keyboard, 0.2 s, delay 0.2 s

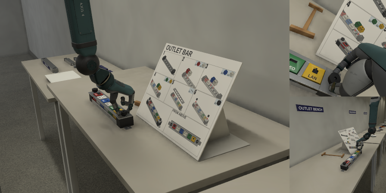R -104 437 1128, -6 98 18, 96 0 28, 9, tips 10 30 123, 17 63 125, 7 45 62. Base. Camera 1343, -2 32 95, 100 6 0

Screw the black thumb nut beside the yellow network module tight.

> z7 thumb 0 -5 0 index 1 4 0
